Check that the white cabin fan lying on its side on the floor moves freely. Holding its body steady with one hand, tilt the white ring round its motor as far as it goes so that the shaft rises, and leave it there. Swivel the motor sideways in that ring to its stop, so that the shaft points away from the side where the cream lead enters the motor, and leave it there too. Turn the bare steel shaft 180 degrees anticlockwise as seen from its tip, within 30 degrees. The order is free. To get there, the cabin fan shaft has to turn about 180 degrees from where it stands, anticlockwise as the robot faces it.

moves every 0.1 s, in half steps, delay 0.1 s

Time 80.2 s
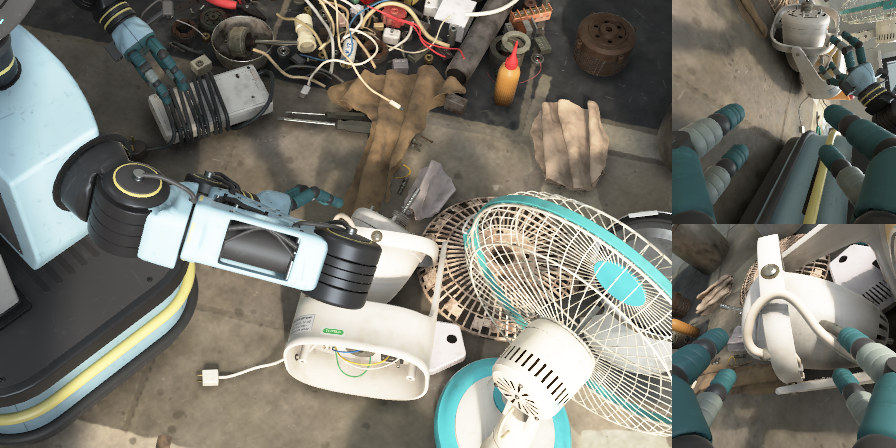C556 R502860492582555515479554418082t519450631i519549631m481549631r481451631e508798437 L437857560564541435506413451059t518538631i519462631m481462631r481538631e334799587

R456468522501500501500e506482573
R466468525500500500500e512434617
R474470522499500499500e509424617
R489476512e502440581
Re499474534
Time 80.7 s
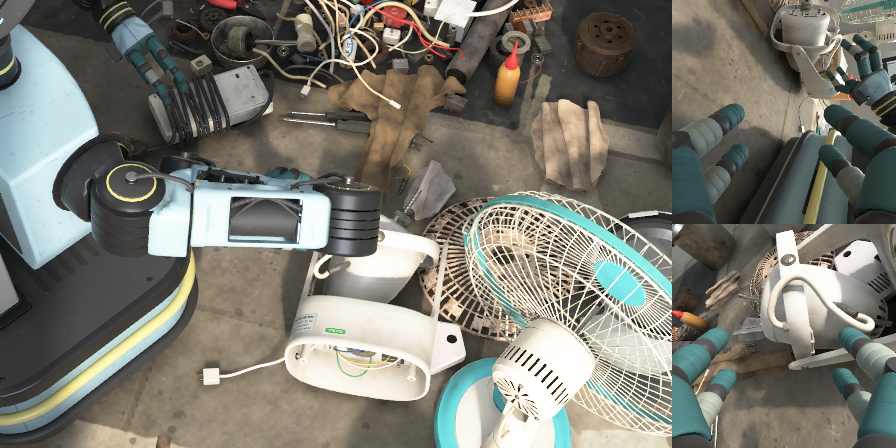C556 R494854496582555516479554418082t519450631i519549631m481549631r481451631e509792452 L437857560564541435506413451059t518538631i519462631m481462631r481538631e334799587

hold
hold
hold
hold
hold
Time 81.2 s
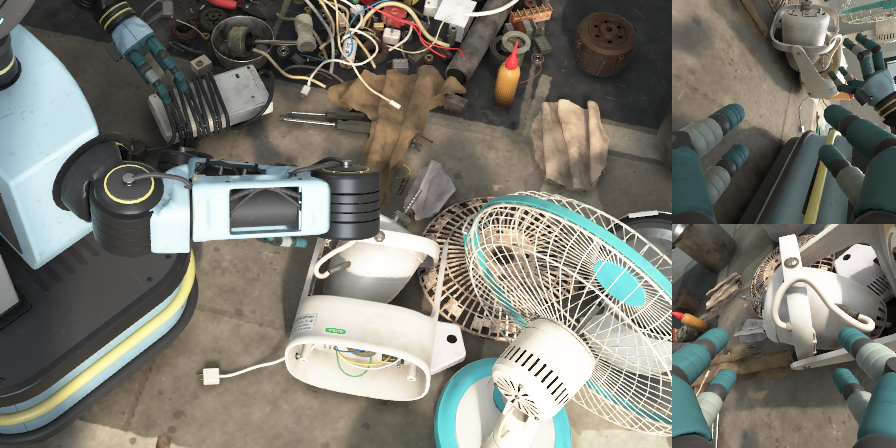C556 R494853496582555514478553418082t519450631i519549631m481549631r481451631e509789456 L437857560564541435506413451059t518538631i519462631m481462631r481538631e334799587

hold
hold
hold
hold
